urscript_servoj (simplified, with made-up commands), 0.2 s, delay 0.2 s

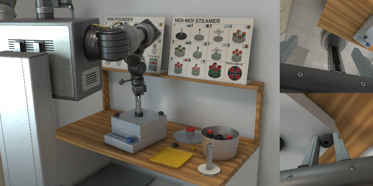R joints 93 -1 -134 61 -51 22 -143, 618 -102 144, 0 0 -100, 84 54 0, 28. L joints 143 16 -139 72 -84 55 125, 559 297 590, 0 0 -100, 0 -100 0, 110. Torso joints 926. Camera -965 -808 703, 88 39 -27, 39 -92 -3
right: servoj([1.6196, -0.0204, -2.3367, 1.0696, -0.8905, 0.3848, -2.5032])
right: rq_move(190)
left: servoj([2.4886, 0.2878, -2.4269, 1.2508, -1.4728, 0.9629, 2.1840])
left: rq_move(0)
set_torso([0.926])

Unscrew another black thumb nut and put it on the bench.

right: servoj([1.6258, -0.0225, -2.3478, 1.0771, -0.8805, 0.3878, -2.5403])
right: rq_move(177)
